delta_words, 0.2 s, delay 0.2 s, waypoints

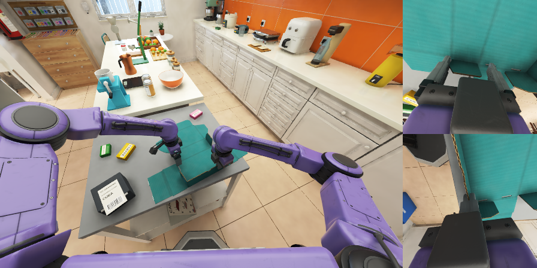R 87 576 308, 0 100 1, -48 -1 87, 3. L -138 604 376, 0 100 0, 50 0 -87, 88. Base. Head -2 49. Camera 1498, 0 75 66, 100 0 0

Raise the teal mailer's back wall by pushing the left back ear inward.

R down 8 near 1 tipnear 1 close 2 L right 5 up 28 near 12 tipaway 0 close 1 B500500500
